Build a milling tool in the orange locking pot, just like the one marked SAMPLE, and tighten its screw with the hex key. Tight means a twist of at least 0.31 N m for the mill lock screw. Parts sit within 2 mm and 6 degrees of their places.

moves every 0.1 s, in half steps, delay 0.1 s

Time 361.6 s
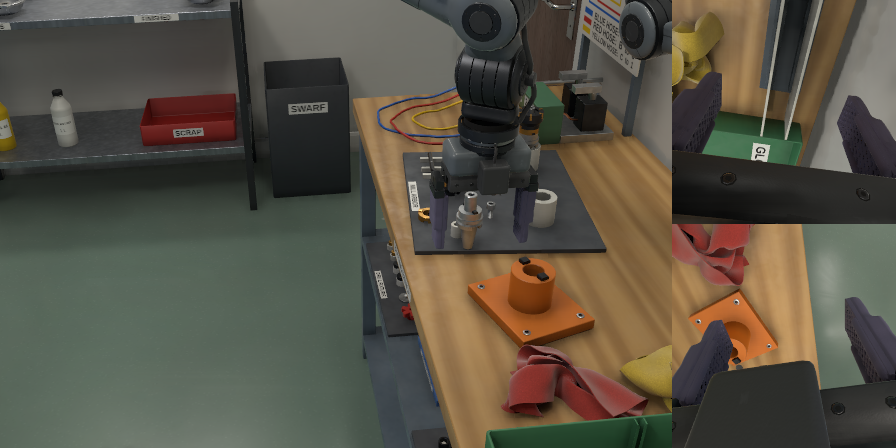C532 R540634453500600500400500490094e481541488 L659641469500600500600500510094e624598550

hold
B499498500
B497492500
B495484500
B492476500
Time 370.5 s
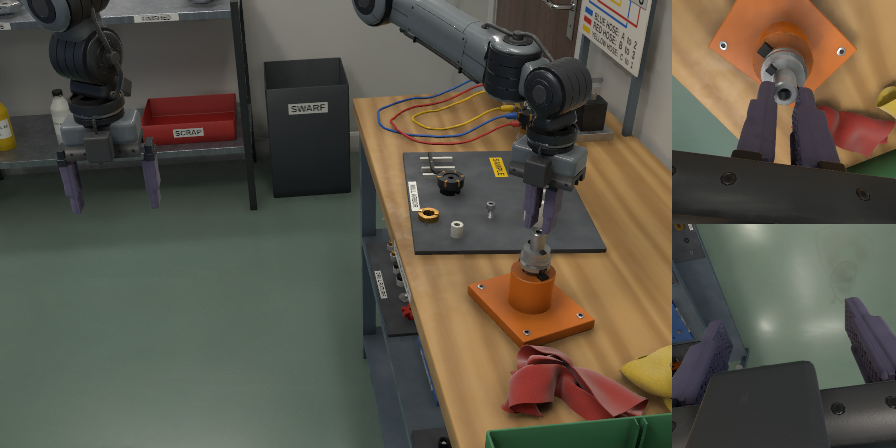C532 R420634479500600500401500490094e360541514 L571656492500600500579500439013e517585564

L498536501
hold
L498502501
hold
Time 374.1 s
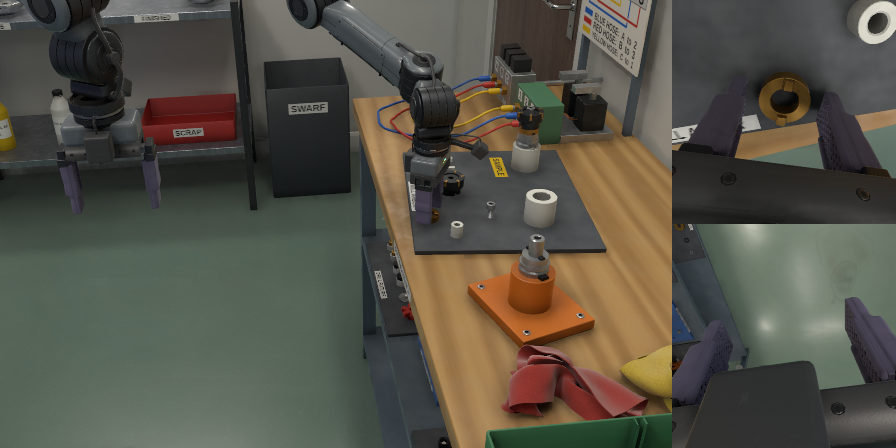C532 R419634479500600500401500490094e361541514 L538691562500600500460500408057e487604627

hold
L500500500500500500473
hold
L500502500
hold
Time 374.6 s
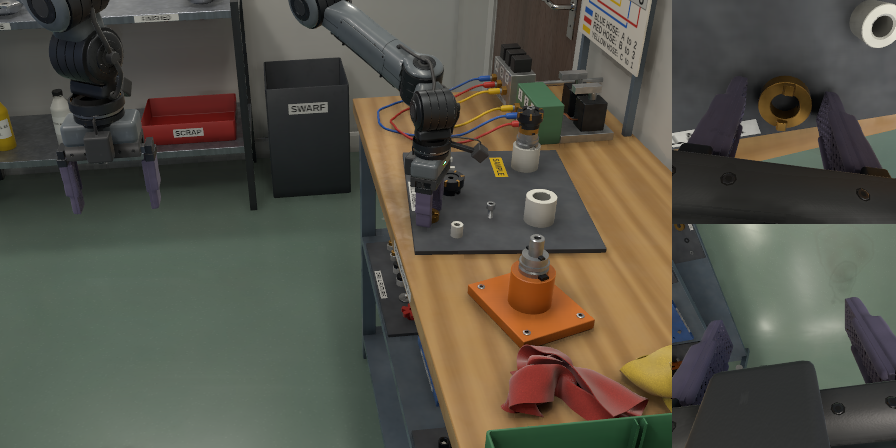C532 R419634479500600500401500490094e361541514 L538691562500600500460500408057e487604627

hold
hold
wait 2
L499478498
L499454498500498500500
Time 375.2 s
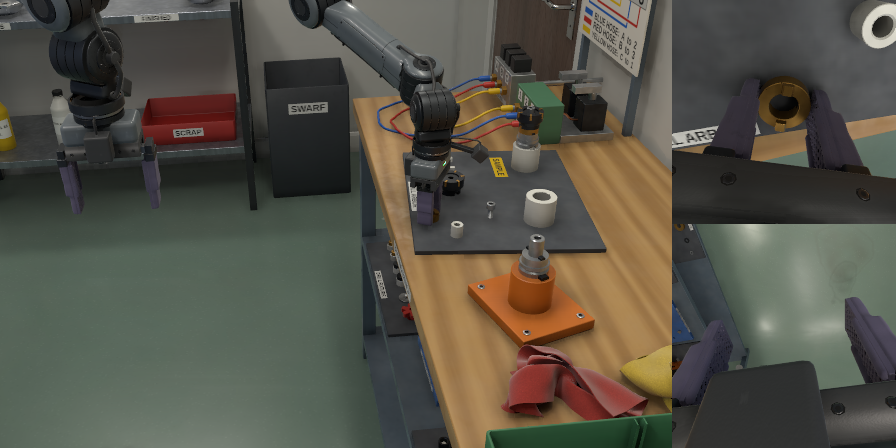C532 R419634479500600500401500490094e361541514 L538692562500600500460500408039e487604627

L502430493500492500500
L503412491500484500500
L507394488500480500500
L509386483502476501500
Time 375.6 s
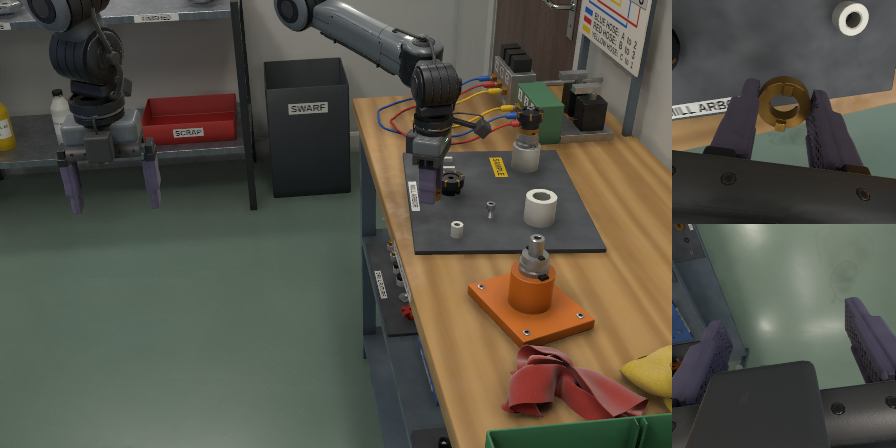C532 R420634479500600500401500490094e361541514 L538677561500600499466499406039e478604623

L518390461502472501500e472502419
L527406436502470499500
L541436413502470499500
L550468395500472500500
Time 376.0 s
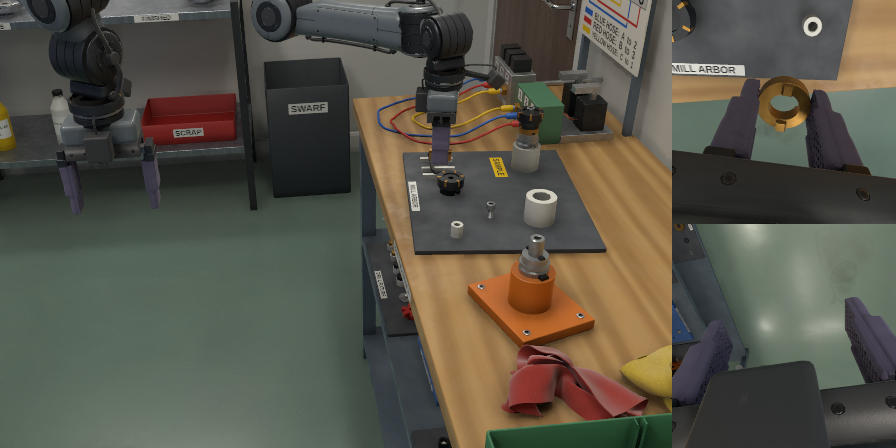C532 R419634479500600500401500490094e360541514 L542654553500600500486500401039e472605606

L553486389498474501500
L553496389500474500500
L552500387500476500500
L551498385498476499500
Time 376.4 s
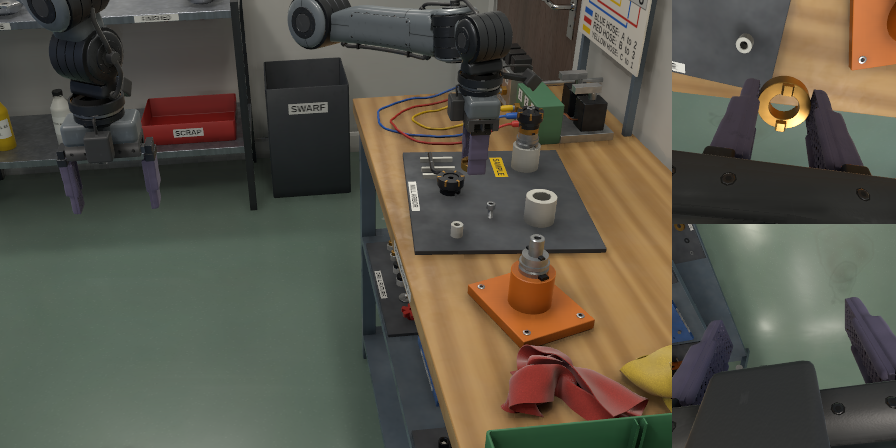C532 R419634479500600500401500490094e360541514 L553650530500600501507501400039e492604592

L552498387498476499500
L551502391498476499500
L544512403498478499500
L534526423498480499500
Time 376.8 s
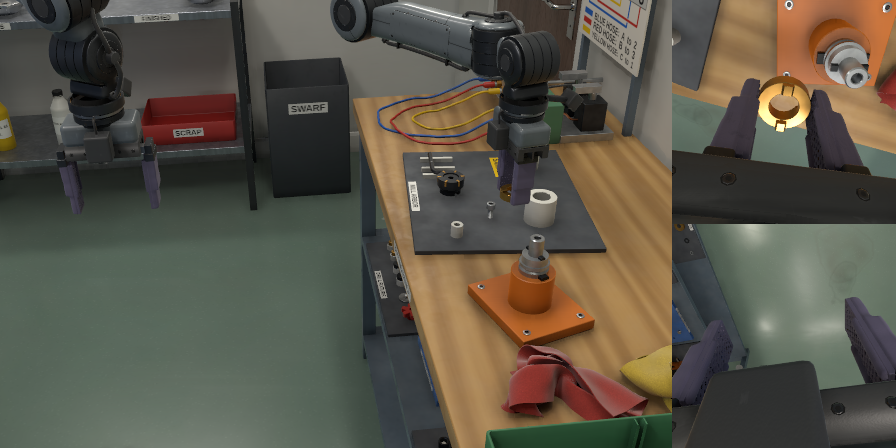C532 R419634479500600500401500490094e360541514 L565650505500600501525501403039e511595576

L521534450498484499500
L512532471498490499500
L504520486500496500500
hold
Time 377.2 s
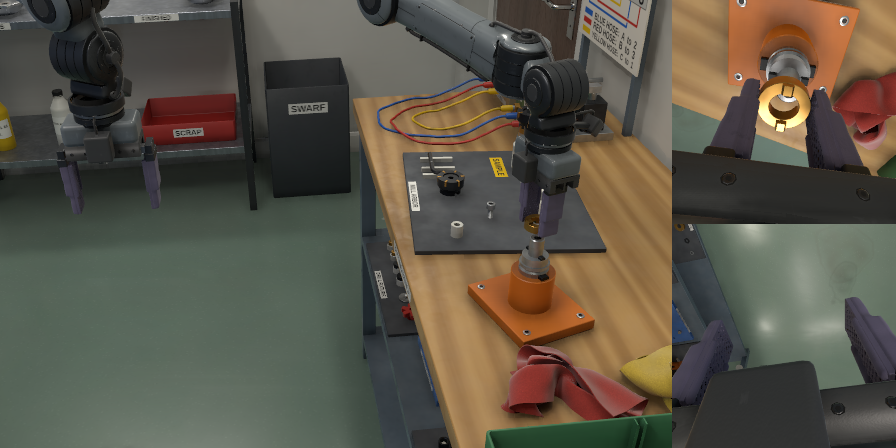C532 R420634479500600500401500490094e360541514 L570656493500600500537500407039e520585566

hold
hold
hold
hold
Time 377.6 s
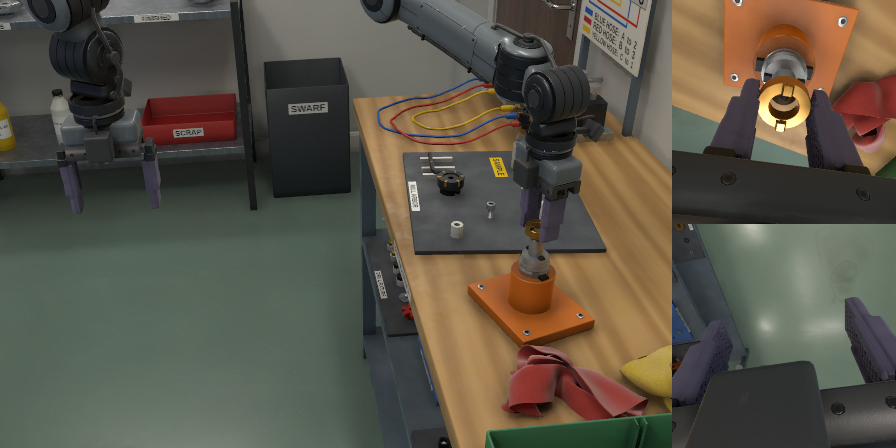C532 R419634479500600500401500490094e360541514 L570657493500600500537500407039e520584565

L500508500
L500516500498500501500
L500520500
L500522500
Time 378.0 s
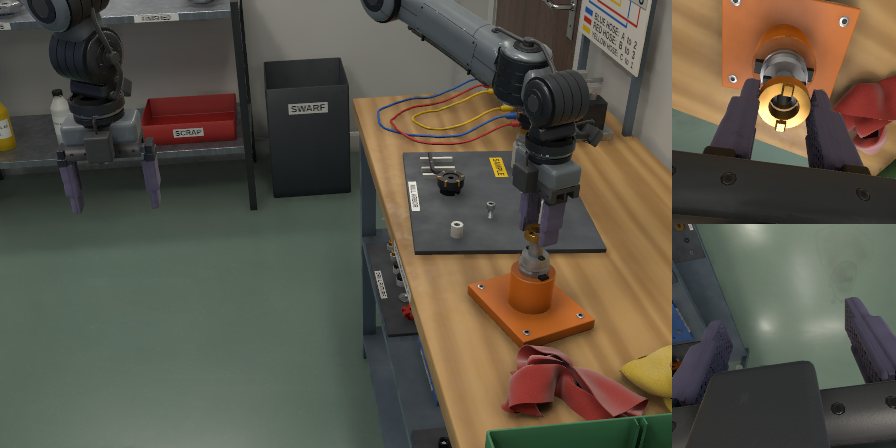C532 R419634479500600500401500490094e361541514 L570660493500600500537500407039e520584565

L500526500
L500526500
L500524500
L500518500
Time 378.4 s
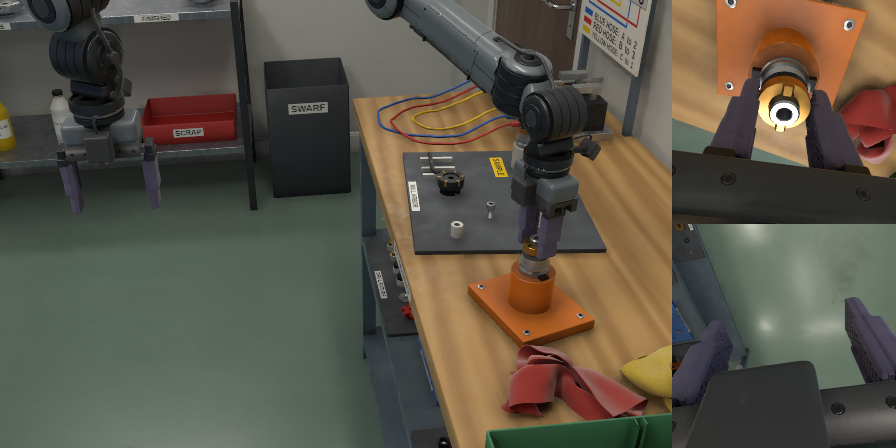C532 R419634479500600500401500490094e360541514 L570665492500600500537500407039e522582564

L500508500
hold
hold
L501504502500500500515
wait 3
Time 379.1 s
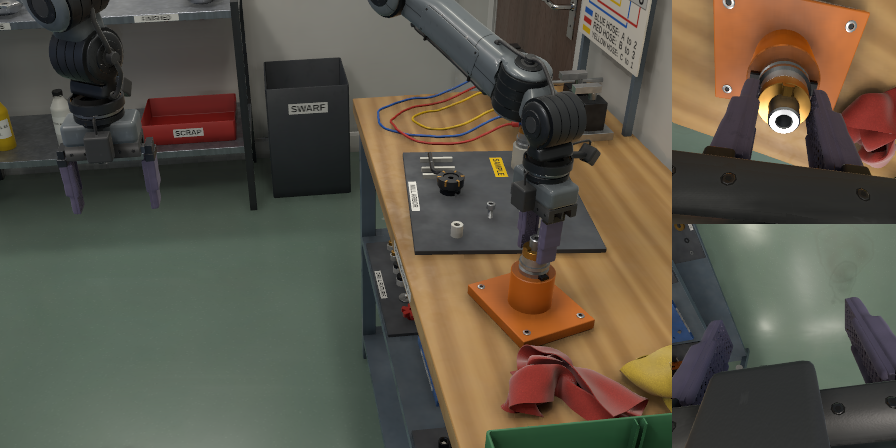C532 R419634479500600500401500490094e360541514 L570667492500600500537500407039e522581563

hold
hold
L500486500
L498466501501502502500
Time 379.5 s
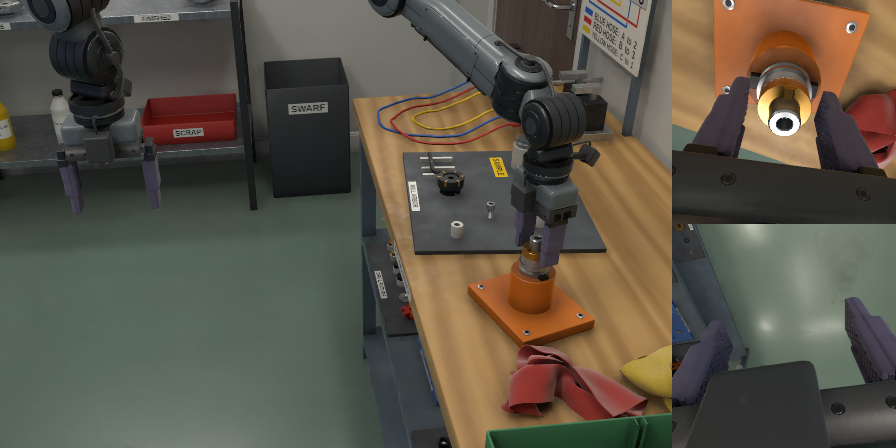C532 R420634479500600500401500490094e361541514 L570667493500600500537500407054e522581563

L497444509501508502516
L494426529500518500500
L488438564500530500500
L480468602500540500500
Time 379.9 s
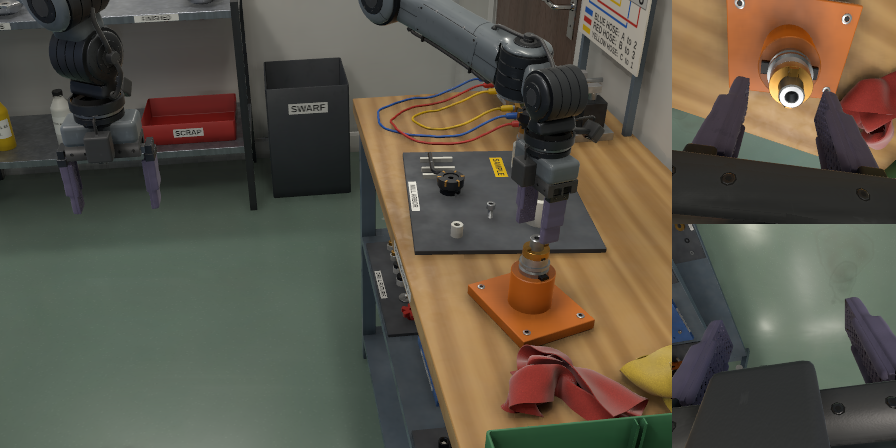C532 R420634479500600500401500490094e361541514 L570655495500600500531500405054e519587568

L476492624500546500500
L476502632501548502500
L476502632502546501500e421538563
L476502630502546499500
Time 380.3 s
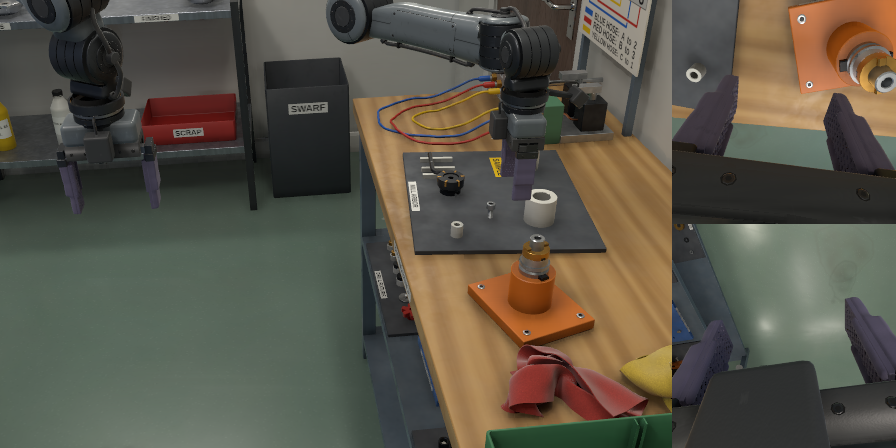C532 R419634479500600500401500490094e361541514 L565651520500600499499499400070e505599583

L473504629500546500500
L476502630500546500500
L476504630502546501500
L475506628502548501500
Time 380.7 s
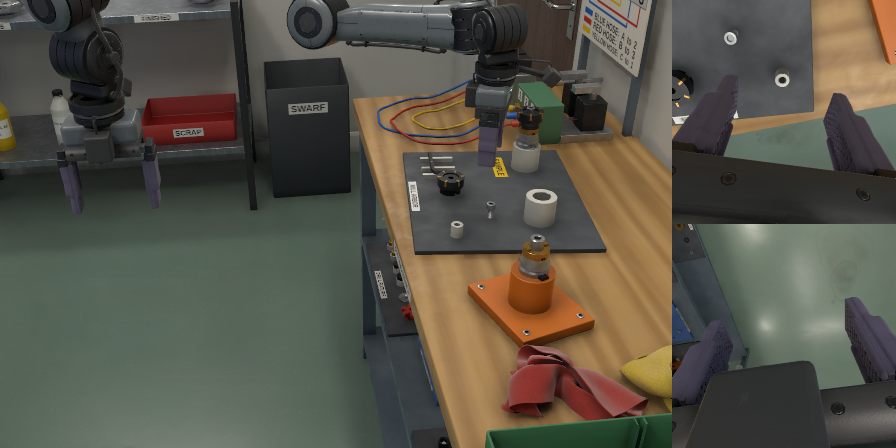C532 R419634479500600500401500490094e361541514 L560651549500600499465499406070e486604593

L476522622502550499500
L477550613502554499500
L483574591502552499500e496506549
L491586555500544500500e529510585
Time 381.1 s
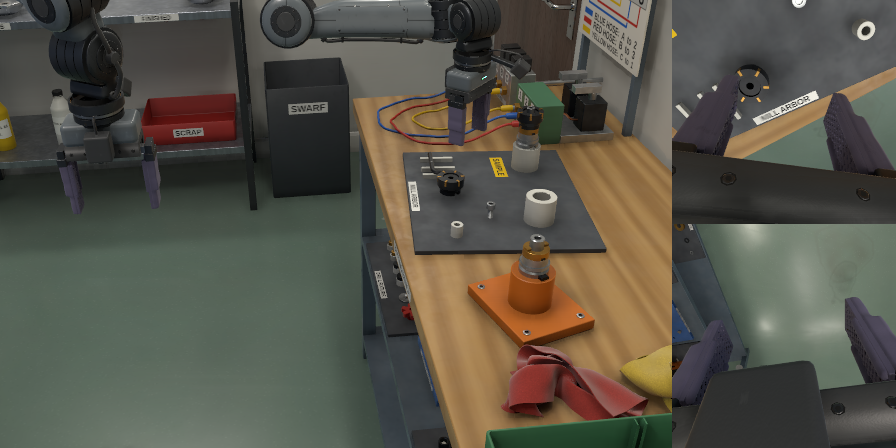C532 R419634479500600500401500490094e361541514 L555656576500600500432500426070e474604597

L496580530500534500500
L496564520501524502500
L495542510499514502500e534492573
L498518499498506501500e518494534
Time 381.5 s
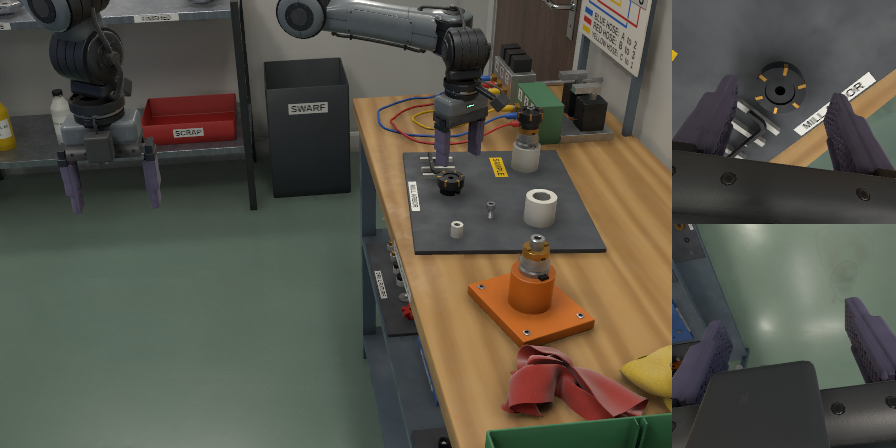C532 R420634480500600500401500490094e361541514 L553673585500600501415501448070e482605619

hold
hold
hold
L497514509
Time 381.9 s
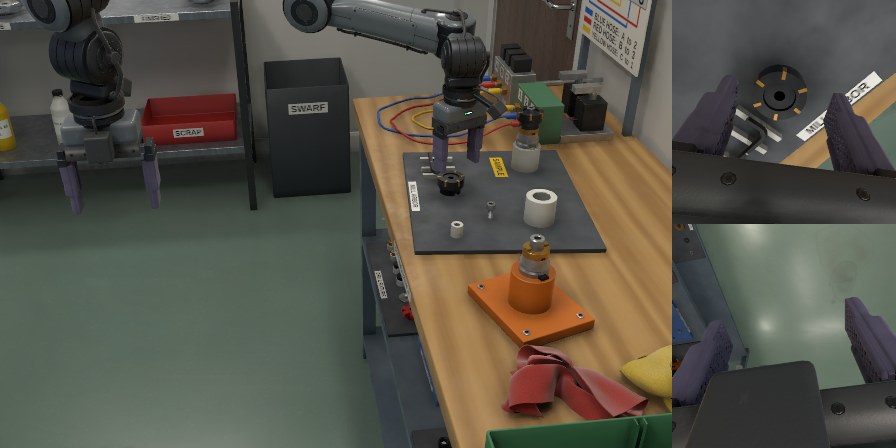C532 R419634479500600500401500490094e361541514 L553675585500600500413500450070e484604623

L491530517e519488559
L492538521e531482568
L494540514e534482559
L495538506e534482544
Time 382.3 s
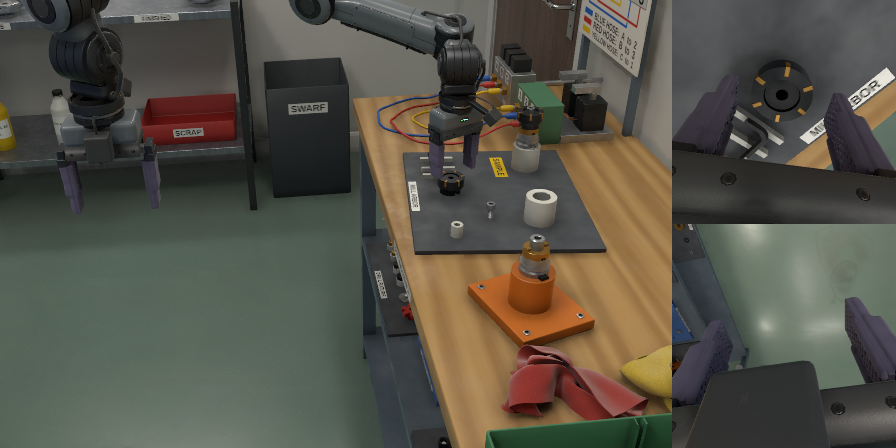C532 R419634479500600500401500490094e361541514 L552681588500600500413500450070e488602633

L499532504e532486530
L501518502e519492515
hold
hold
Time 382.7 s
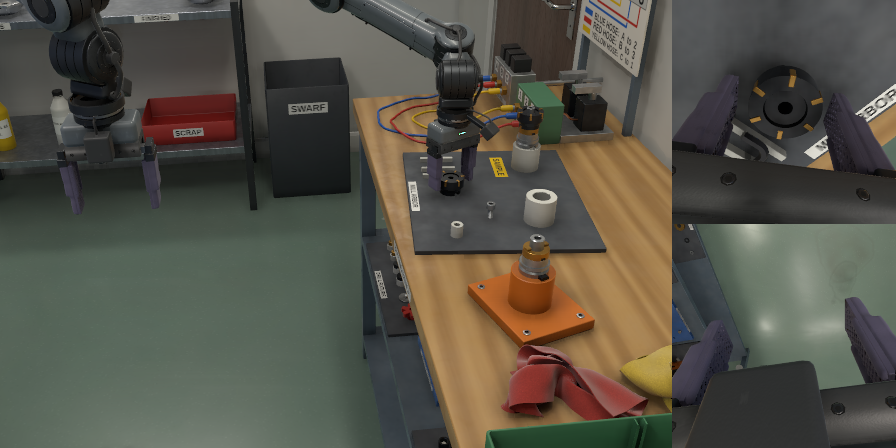C532 R420634479500600500401500490094e360541514 L551688589500600500413500450070e494599640

L500500500500500500473
hold
hold
hold
hold
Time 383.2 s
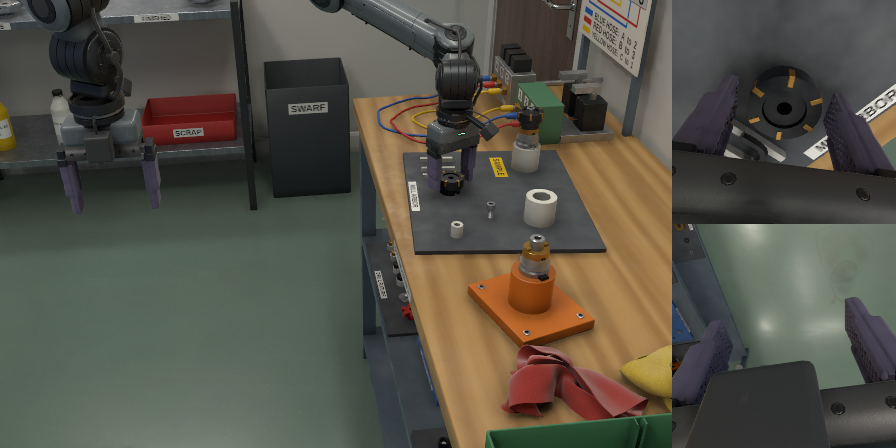C532 R419634479500600500401500490094e360541514 L551688589500600500414500450066e494599640

hold
hold
hold
L499478498
L501456498
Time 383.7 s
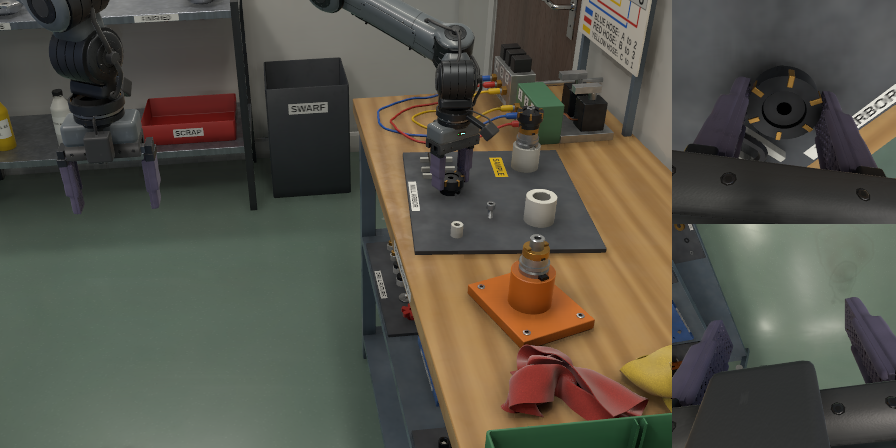C532 R419634479500600500401500490094e360541514 L551688589500600500414500450053e494599640

L505448494500498500500
L502448493500496500500e480514460
L502448493500496500500e472520440
L507448489499496498500e451528391
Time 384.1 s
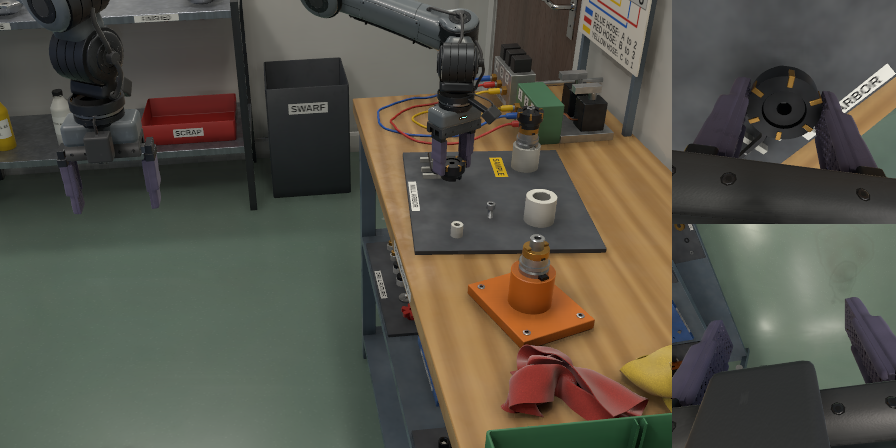C532 R420634479500600500401500490094e361541514 L551678588500600500414500449053e491601635

L509446489499496498500e430526335
L499446488501496502500e434510317
L494444487502494501500e451490348
L499438490502494501500e468484393
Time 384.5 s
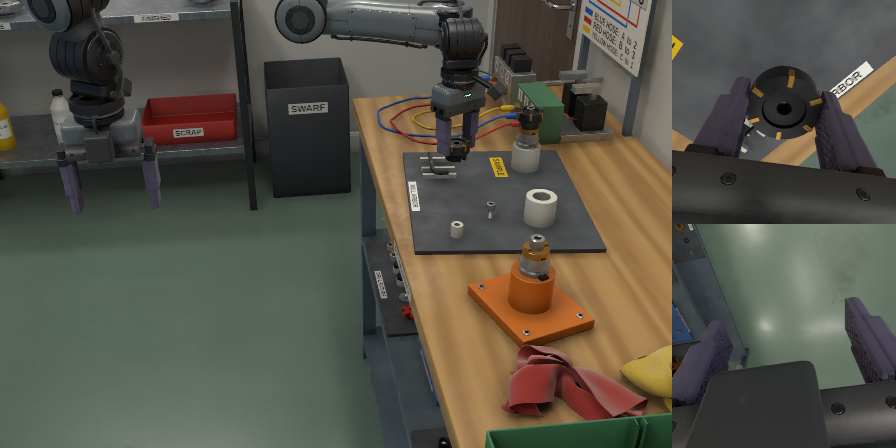C532 R419634479500600500401500490094e361541514 L552666586501600499416500446053e478605604

L504432478502494501500e480480412
L509420445500490500500e496478416
L518424411500488500500e510484443
L525452386500488500500e526496482
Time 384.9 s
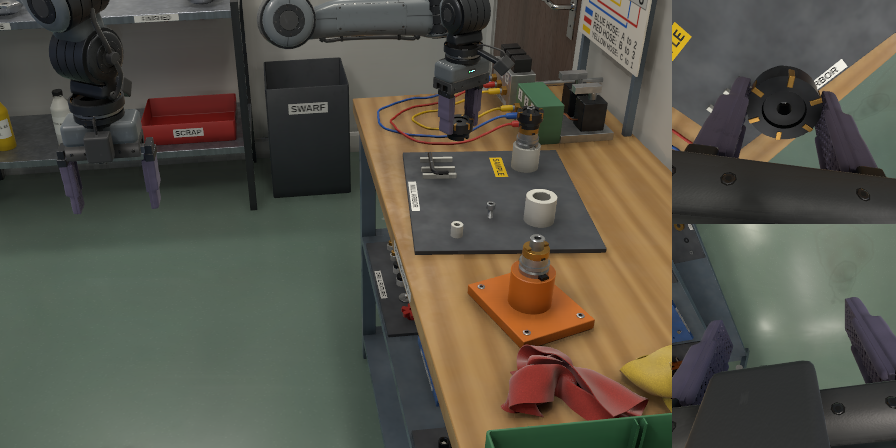C532 R419635479500600500401500490094e361541514 L553652580500600500419500441053e474601583

L526480376500488500500e544504500
L525492374500488500500e556504498
L525494372498490499500e563500494
L527496371498490499500e574494489
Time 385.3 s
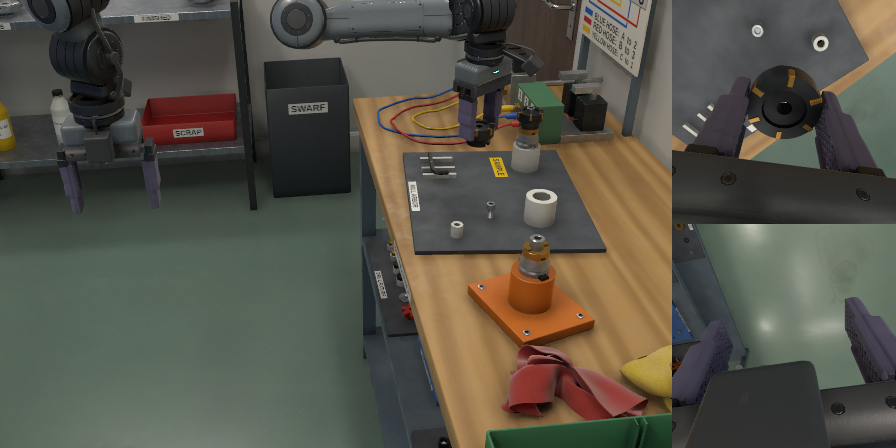C532 R419635479500600500401500490094e361541514 L558646554500600501425500434053e483601581

L526496369498488501500e584486481
L526494369498488501500e589478476
L526494369498490499500e594468472
L526494369498490499500e596456463
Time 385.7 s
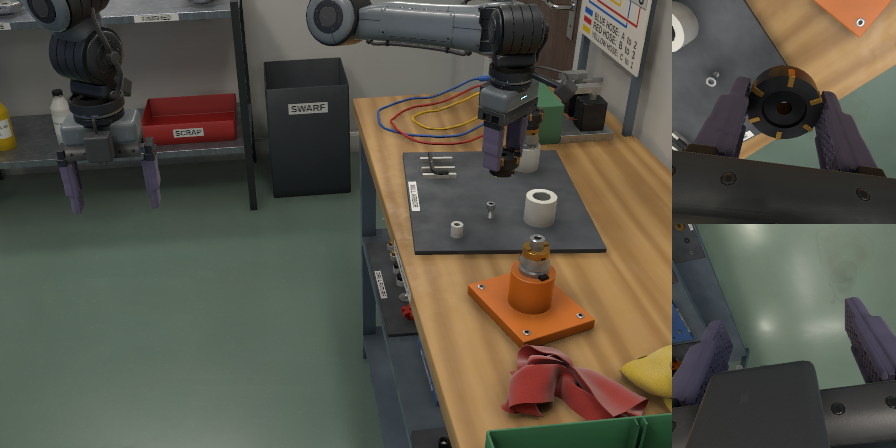C532 R419634479500600500401500490094e360541514 L563646526499600501431500428053e501598578

L524500378498490499500e590448459
L521514396498490499500e577444458
L519526422498492501500e558448464
L514528448498494501500
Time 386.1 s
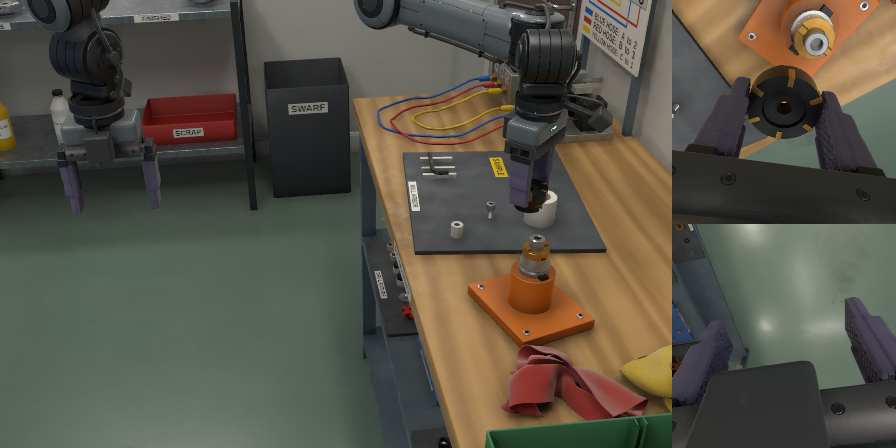C532 R419634479500600500401500490094e360541514 L568648500500600501436501423053e520587570

L508520471498496499500
L504508486
hold
hold
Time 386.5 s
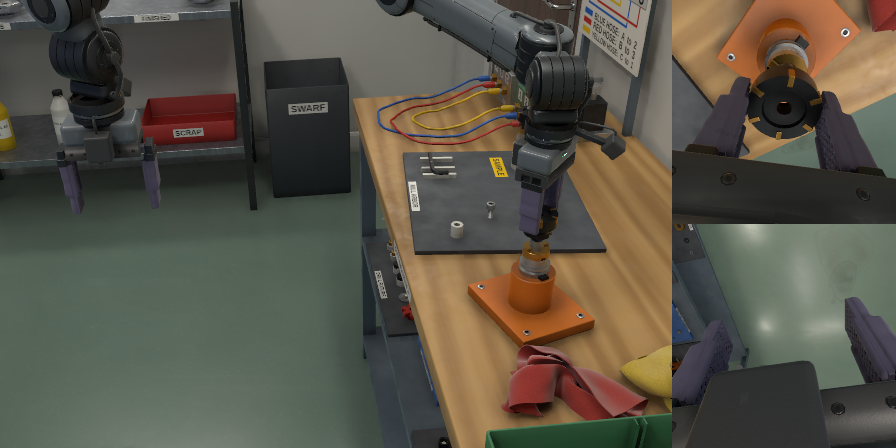C532 R419634479500600500401500490094e360541514 L570653493500600501439501421053e526581566

hold
L499498498
hold
L499504498
L501514498
